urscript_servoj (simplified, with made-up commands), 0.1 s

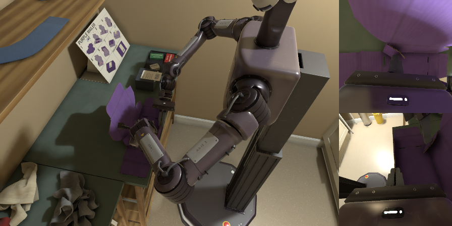R joints 60 42 -101 95 -27 15 42, 401 9 855, -8 77 -63, 100 7 -3, 3. L joints 51 52 -82 103 -36 -29 121, 506 129 857, 43 -29 -85, -1 -95 32, 0. Torso joints 803. Base. Camera 185 756 1823, 15 -64 -75, -96 -27 4
right: servoj([1.0482, 0.7361, -1.7570, 1.6636, -0.4664, 0.2570, 0.7394])
right: rq_move(249)
left: servoj([0.8952, 0.9079, -1.4317, 1.8039, -0.6231, -0.5054, 2.1205])
left: rq_move(255)
set_torso([0.803])
set_base([0.000, 0.000, 0.0000])

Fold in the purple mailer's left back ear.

right: servoj([1.0496, 0.7285, -1.7598, 1.6594, -0.4730, 0.2477, 0.7431])
right: rq_move(255)
left: servoj([0.8868, 0.8385, -1.4810, 1.7459, -0.4781, -0.5867, 2.0374])
set_torso([0.805])
set_base([0.000, 0.000, -0.0001])
